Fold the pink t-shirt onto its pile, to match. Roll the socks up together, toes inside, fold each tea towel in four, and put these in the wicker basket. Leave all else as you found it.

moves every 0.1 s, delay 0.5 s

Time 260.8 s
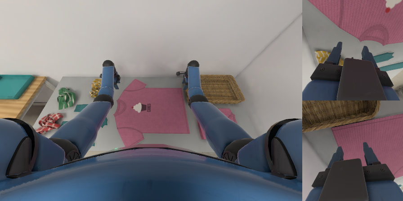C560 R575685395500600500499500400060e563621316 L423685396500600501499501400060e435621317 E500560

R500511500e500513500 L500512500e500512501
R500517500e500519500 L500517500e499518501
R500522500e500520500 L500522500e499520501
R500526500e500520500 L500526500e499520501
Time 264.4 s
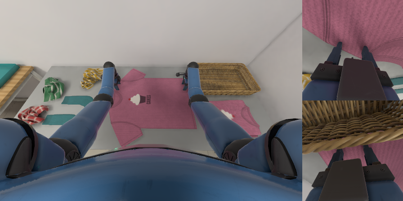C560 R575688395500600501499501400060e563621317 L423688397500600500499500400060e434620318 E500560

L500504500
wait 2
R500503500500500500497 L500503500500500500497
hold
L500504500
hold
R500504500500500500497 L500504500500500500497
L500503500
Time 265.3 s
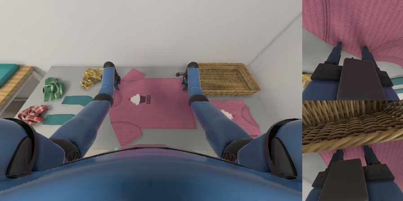C560 R575688396500600501499501400060e563621317 L423688397500600500499500400060e434620319 E500560

R500503500500500500497 L500503500500500500497
L500504500
R500504500500500500497 L500504500500500500497
hold
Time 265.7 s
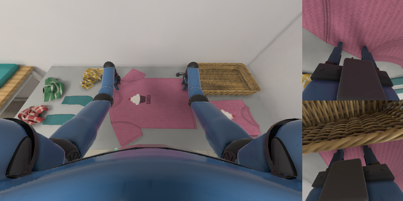C560 R575688396500600501499501400055e563621317 L423688397500600500499500400055e434619319 E500560

R500503500500500500497 L500504500500500500497
hold
R500504501500500500497 L500503500500500500497
hold
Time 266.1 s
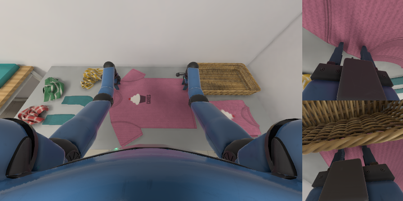C560 R575688395500600501499501400049e563621317 L423688397500600500499500400049e434619319 E500560

R500503500500500500497 L500504500500500500497
hold
R500504500500500500497 L500504500500500500497
hold
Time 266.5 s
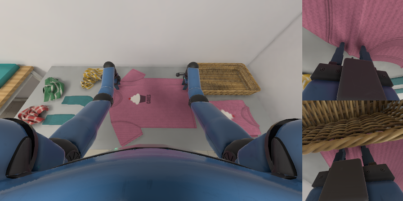C560 R575688395500600501499501400044e563621317 L423688397500600500499500400044e434619319 E500560

R500504500500500500497 L500504500500500500497
hold
R500504501499500500497 L500504500500500500497
hold
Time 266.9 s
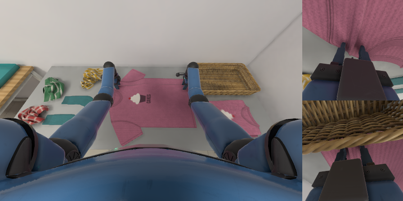C560 R575688395500600501499501400039e563621317 L423688397500600500499500400039e434619319 E500560

R500504500500500500497 L500503500500500500497
L500504500
R500503500500500500497 L500504500500500500497
R500504500
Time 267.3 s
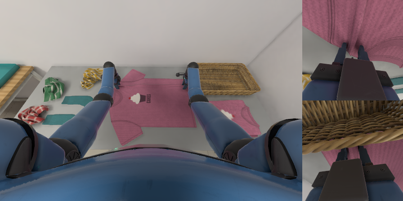C560 R575688396500600500499500400033e563620317 L423688397500600500499500400034e434620319 E500560

R500504500500500500497 L500504500500500500497
hold
R500504500500500500497 L500504500500500500497
hold
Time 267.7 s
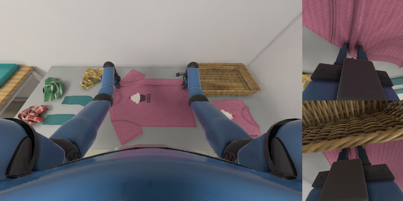C560 R575688396500600501499501400028e563621317 L423688397500600500499500400028e434620319 E500560

R500504500499500500497 L500504500500500500497
hold
R500504500500500500497 L500504500500500500497
hold
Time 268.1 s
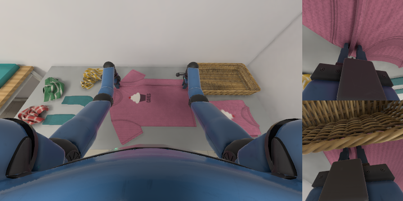C560 R575688396500600501499501400023e563621317 L423688397500600500499500400023e434620319 E500560

R500504500500500500497 L500504500500500500497
hold
R500505500499500500497 L500504500500500500497
hold
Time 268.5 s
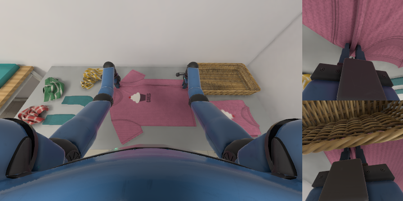C560 R575688396500600501499501400019e563621317 L423688397500600501499501400018e434620318 E500560

R500504500500500500497 L500504500499500500497
hold
R500504500500500500497 L500504500500500500497
hold
